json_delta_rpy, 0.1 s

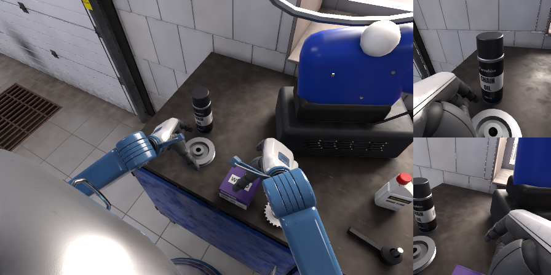R 516 -80 988, 1 47 -89, 100 0 1, 93, tips 21 -11 176, 22 144 177, 9 62 106, -14 57 94, -30 55 85. L 525 143 926, 31 -37 -88, -76 -65 0, 100, tips 21 16 175, 21 -148 176, 9 -62 106, -14 -57 94, -31 -55 85. Camera 156 -217 1673, 46 36 -81, 52 -85 -9

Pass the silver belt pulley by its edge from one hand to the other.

{"left": {"position": {"x": 0.8, "y": -0.6, "z": -0.1}, "rotation": {"roll": 0.0, "pitch": 0.1, "yaw": 1.0}}}
